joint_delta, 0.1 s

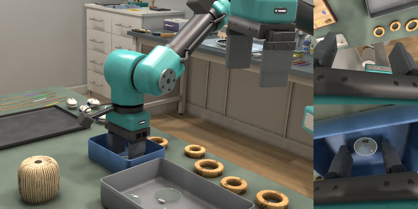R joints -20 70 60 -22 59 5, 777 6 26, 0 0 -100, 46 -89 0, 54. L joints -4 31 82 -21 70 12, 666 333 294, 0 0 -100, 0 -100 0, 94. Camera 973 872 432, -27 -91 -31, -96 28 4

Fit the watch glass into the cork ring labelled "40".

R501504500499496501500
